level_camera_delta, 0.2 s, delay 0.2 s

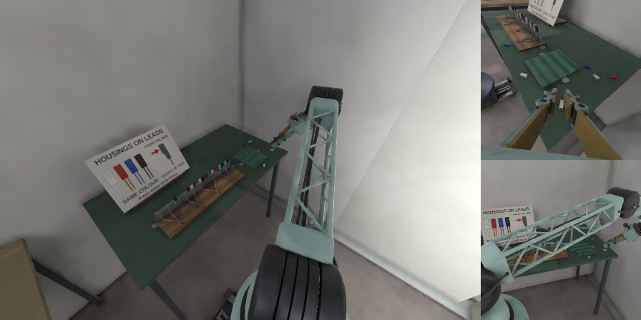R 232 755 1068, -71 70 -12, -15 2 99, 19. Camera 820, 0 65 76, 100 0 0

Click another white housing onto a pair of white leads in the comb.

R504511506502502499500
